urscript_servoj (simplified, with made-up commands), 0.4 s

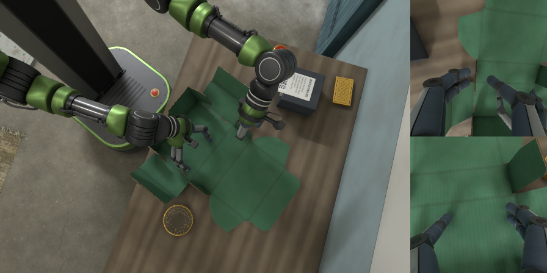R joints -19 5 87 31 -55 88, 595 -28 21, 54 -6 -84, -3 -100 5, 98, tips 0 -58 145, 12 56 147, -12 59 145. L joints -2 31 68 43 -89 93, 681 115 107, 14 -7 -99, 0 -100 7, 29, tips 0 24 145, 12 -22 147, -12 -23 147. Torso joints 664. Base. Camera 710 -117 929, -14 15 -98, 78 63 -1
right: servoj([-0.3300, 0.0887, 1.5224, 0.5491, -0.9594, 1.5335])
right: rq_move(56)
right: set_thumb([0.000, -0.058, 0.145])
right: set_index([0.012, 0.056, 0.147])
right: set_middle([-0.012, 0.059, 0.145])
left: servoj([-0.0367, 0.5411, 1.1954, 0.7582, -1.5579, 1.6170])
left: rq_move(196)
left: set_thumb([0.000, 0.024, 0.145])
left: set_index([0.012, -0.022, 0.147])
left: set_middle([-0.012, -0.023, 0.147])
set_torso([0.664])
set_base([0.000, 0.000, 0.0000])

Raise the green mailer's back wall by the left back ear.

right: servoj([-0.3308, 0.0950, 1.4858, 0.5444, -0.9491, 1.5264])
right: rq_move(58)
right: set_index([0.012, 0.057, 0.147])
right: set_middle([-0.012, 0.057, 0.146])
left: servoj([-0.0371, 0.5545, 1.0079, 0.7675, -1.4308, 1.4975])
set_torso([0.663])
